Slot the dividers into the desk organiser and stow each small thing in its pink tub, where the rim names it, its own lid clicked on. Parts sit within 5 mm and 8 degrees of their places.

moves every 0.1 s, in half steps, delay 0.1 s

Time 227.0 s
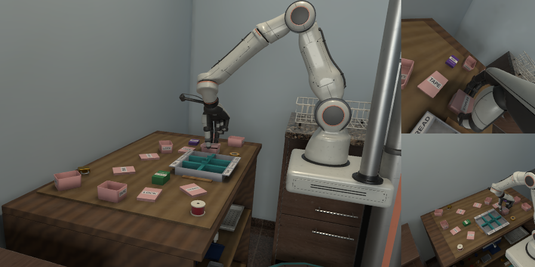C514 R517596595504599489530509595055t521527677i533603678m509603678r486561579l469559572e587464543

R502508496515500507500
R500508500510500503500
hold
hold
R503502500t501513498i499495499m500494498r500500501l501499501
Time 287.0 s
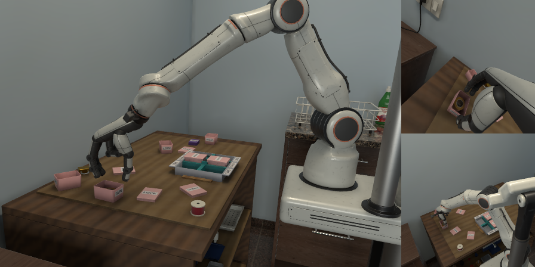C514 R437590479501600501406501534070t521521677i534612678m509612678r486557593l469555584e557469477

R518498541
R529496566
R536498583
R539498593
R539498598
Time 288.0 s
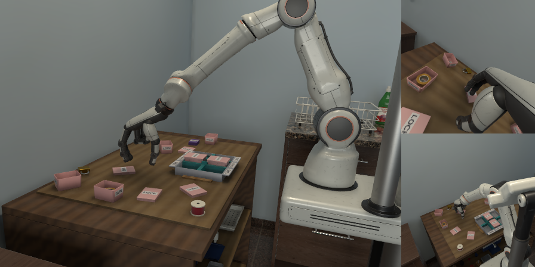C514 R453590519500600500406500535074t521519677i534614678m509614678r486557593l469555584e567464490

R542498601
R541498599
R541498599
R542498601
R542498598
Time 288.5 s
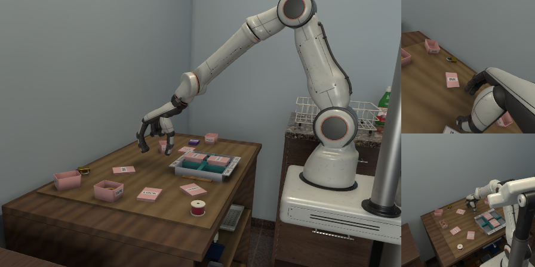C514 R464589546500600500406500535074t521519677i534614678m509614678r486557593l469555584e571464499

R542500598
R539498598
R539498598
R541498599
R541498596
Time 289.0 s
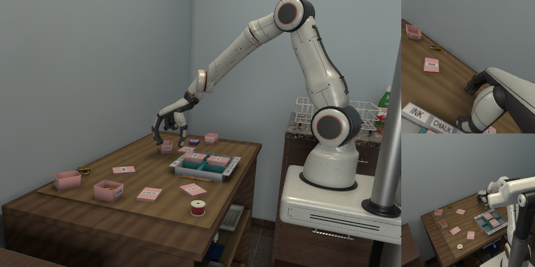C514 R473589571500600500406500534074t521519677i534614678m509614678r486557593l469555584e572467509

R541498599
R540498595
R537500592
R530502575
R522506553
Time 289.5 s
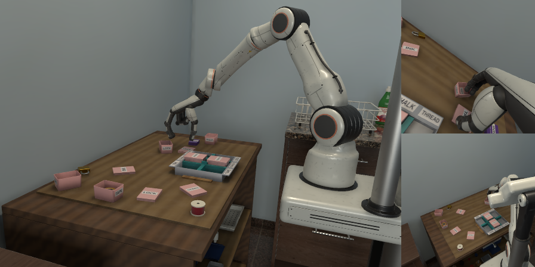C514 R484589598500600500406500534074t521519677i534614678m509614678r486557593l469555584e572473522

R513502525
R506500505
hold
hold
hold
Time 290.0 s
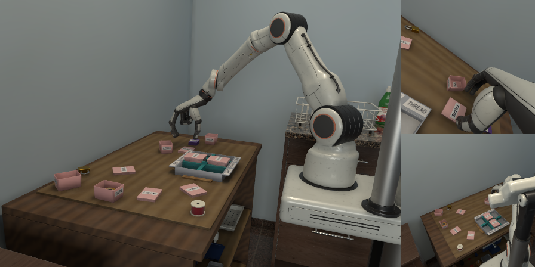C514 R489591608500600500406500535074t521519677i534614678m509614678r486557593l469555584e572475526

hold
R499496496
hold
hold
hold
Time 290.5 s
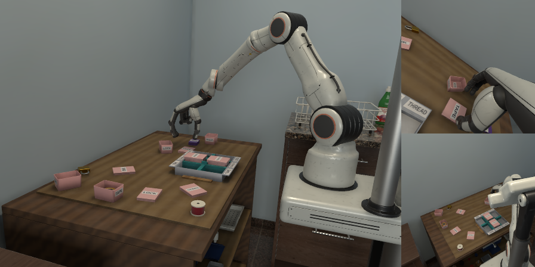C514 R488591608500600501406500535074t521519677i534614678m509614678r486557593l469555584e572475526

R511512495t500503500i500499500m500499500
R520528490t500505500i499498500m500498500r500500497l501501497
R516544491t500502500i500499500m500499500r500500501l501500500
R506550495i500499500m500499500r500500501
R502546499
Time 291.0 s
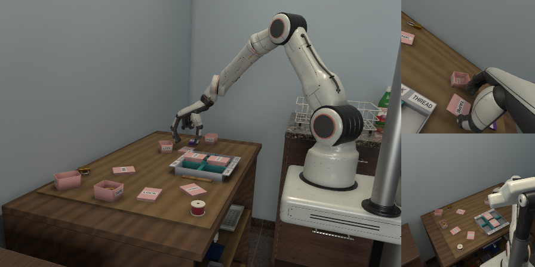C514 R491596606500600501406500535069t522522677i534613678m509613678r486557592l470556583e572476527

R502536499t500499500
R503522498
R503512498
hold
R502502499
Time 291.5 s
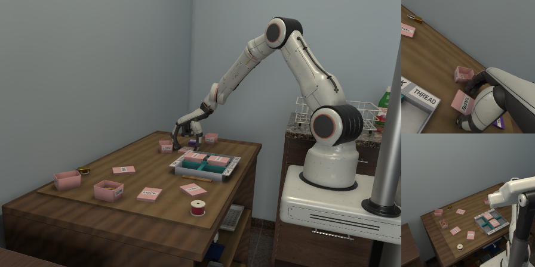C514 R491605606500600500406500535070t522521677i534612678m509612678r486557594l470555584e570479530

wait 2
Rt500505500i500495500m500495500
hold
Ri500495500m500495500
Rt500505500i500495500m500495500
Ri500495500m500495500
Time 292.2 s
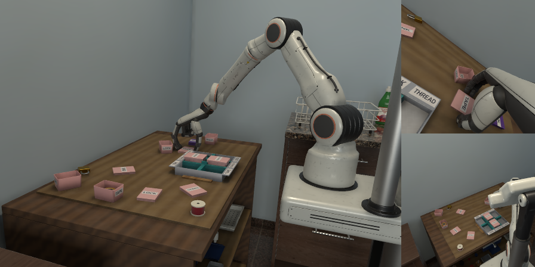C514 R491605606501600500406500535064t522523677i534608678m509607678r486557594l470555584e570479530

Rt500505500i500495500m500495500
Rt500506500i500495500m500495500
Ri500495500m500495500
Rt500501500i500494500m500500499
Rt500505499i499499499m500499499r500500499l500501499
R500492497t500506499m500499499r500501496l500501497
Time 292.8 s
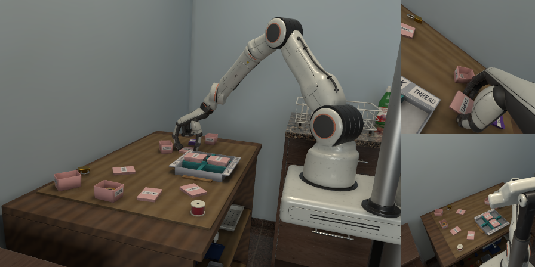C514 R491605606501600500406501535056t522524677i534602678m509601678r486557594l470555584e570479530

R500472497t500508499i499499500m500497500r500500496l501500496
R498444494i500497500r500500496l501501496
R497422485500496500500r500501496
R488424459500486500500
R474452427503476500500
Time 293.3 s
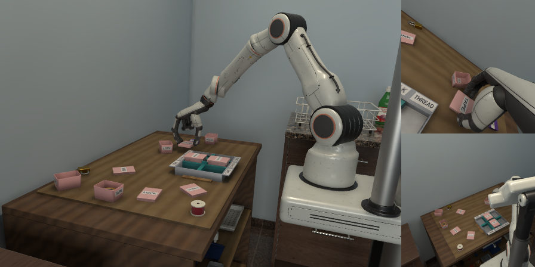C514 R490597606500600501406500534055t522525677i534602678m509601678r486557589l470556580e573475526

R463478406503468500500
R460492398500466500500t500505499r500500499l500500499
R461498400498466501500
R461498397500464503500
R464498400500466503500
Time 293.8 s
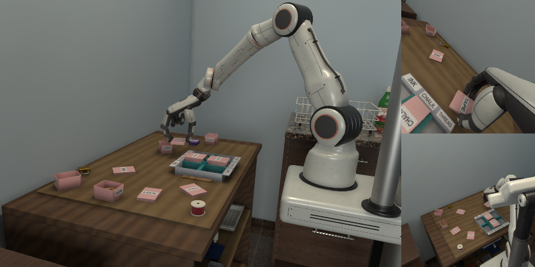C514 R482588584499600503400499509055t522525677i534602678m509601678r486558587l470557579e573469516

R462498401500466503500
R461500400497466502500
R460500398497466502500
R461500397498464504500
R463500398498464504500
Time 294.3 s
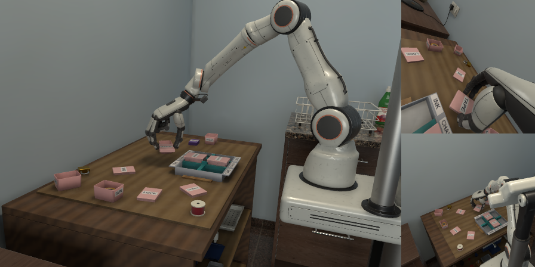C514 R469588554496600503404497473055t521525677i534602678m509601678r486558586l469557578e569468510

R461498400497466502500
R460498398497466502500
R462498401498466504500
R462498401498466504500
R461498400497466502500
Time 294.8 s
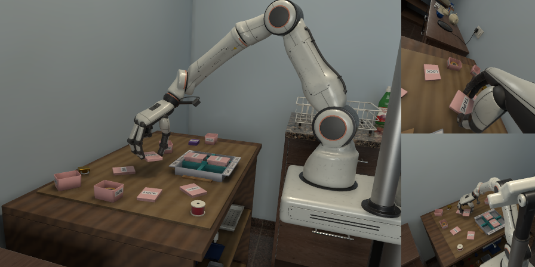C514 R459588529494600502416496446055t521525677i534602678m509601678r486558586l469557578e562470504

R462500401497466502500
R462500401498466504500
R461498402496466505500
R461498402495466504500
R462498404497468502500
